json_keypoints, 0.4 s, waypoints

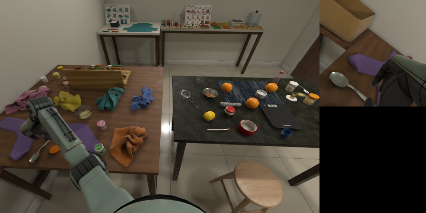R 517 606 42, 0 -1 -100, 12 99 -1, 18, tips 22 31 135, 22 84 139, 8 51 97, -13 48 80. Base. Head 0 44. Camera 112 0 666, 72 0 -70, 0 -100 0
{"arm": {"points": [516.2, 606.6, 161.7, 514.5, 587.1, 41.8, 518.8, 624.6, 41.6], "thumb": [22.4, 30.9, 134.8], "index": [22.2, 84.1, 139.5], "middle": [7.7, 51.4, 97.4], "ring": [-13.3, 48.5, 79.8]}, "base": [0.0, 0.0, 0.000], "head": [0.001, 0.769]}

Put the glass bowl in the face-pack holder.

{"arm": {"points": [516.2, 606.6, 161.6, 509.2, 541.3, 41.9, 524.2, 670.4, 41.2], "thumb": [19.8, -10.7, 148.5], "index": [30.3, 122.0, 150.9], "middle": [7.9, 119.3, 149.9], "ring": [-13.3, 47.9, 79.4]}}
